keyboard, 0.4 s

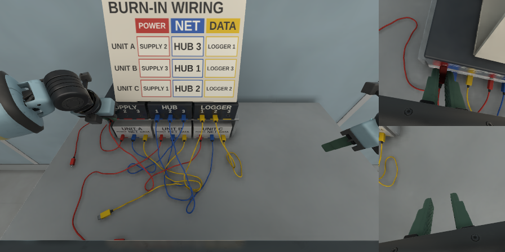R 384 345 245, -10 95 30, 94 -1 34, 30. L -280 398 401, 0 88 47, 100 0 0, 11. Base. Head 0 48. Camera 546, 0 74 67, 100 0 0

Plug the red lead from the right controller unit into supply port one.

L> s7 z14
